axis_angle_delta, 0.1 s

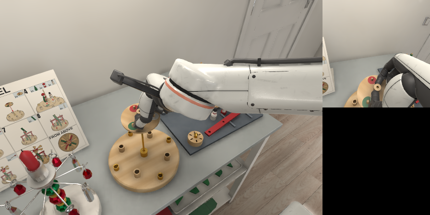R 565 243 228, 30 31 -90, 76 -65 3, 4, tips 24 48 155, 26 84 156, 9 64 89, -15 61 79, -31 59 72. Base. Camera 188 417 644, 61 -40 -68, -55 -84 1

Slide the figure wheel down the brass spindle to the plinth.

position: 0.2 0.0 -3.4; gripper: 0.0; thumb: 0.0 0.4 -0.1; index: 0.1 -0.4 -0.2; middle: 0.0 0.0 0.0; ring: 0.0 0.1 0.0; little: 0.1 0.0 0.0
base: 0.0 0.0 0.0
